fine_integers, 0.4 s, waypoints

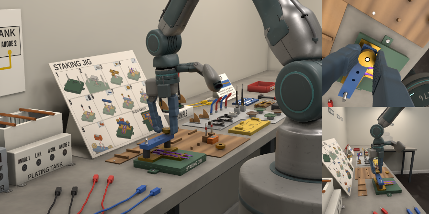R 517 20 77, -7 -5 -100, -79 -61 9, 27. Base. Camera -689 866 454, 81 -55 -21, -56 -83 -1
51674,2015,7734,27444,-13550,-658,2702,0,0,0

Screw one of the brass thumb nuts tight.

51528,3282,7716,18253,-24859,-1143,1590,21,0,1
